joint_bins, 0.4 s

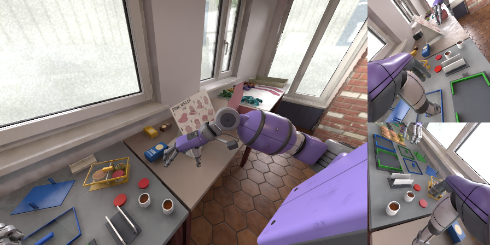R joints 37 70 -8 125 95 -60 -27, 414 -217 967, 8 15 -99, 49 85 17, 96, tips 15 -12 123, 24 106 124, 6 106 125, -10 40 68. L joints 67 87 -48 125 108 -43 -34, 406 224 967, 9 -15 -98, -49 86 -17, 63, tips 15 -8 124, 21 -86 126, 4 -86 125, -13 -87 122. Torso joints 421. Base. Head -34 32. Camera 164 -51 1325, 70 -48 -52, -56 -83 0

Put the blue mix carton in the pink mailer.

174 105 92 113 89 110 161 204 128 138 129 128 118 129 128 117 128 128 128 128 128 128 128 128 128 128 128 167 128 128 128 128 128 128 128 128 128 128 128 128 128 128 128 128 128 128
